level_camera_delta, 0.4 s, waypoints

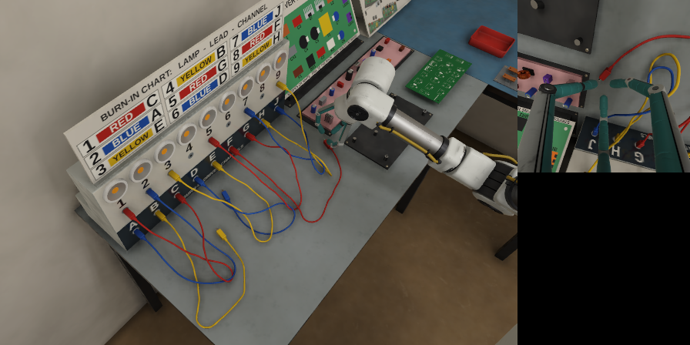R 207 901 772, -18 95 26, -82 0 -57, 25, tips 0 -19 200, 17 9 199, -16 9 199. Base. Camera 957, 1 82 58, 100 -1 0

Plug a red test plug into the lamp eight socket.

R501544498500514500499t500500500i499500500m500500500 B500500500
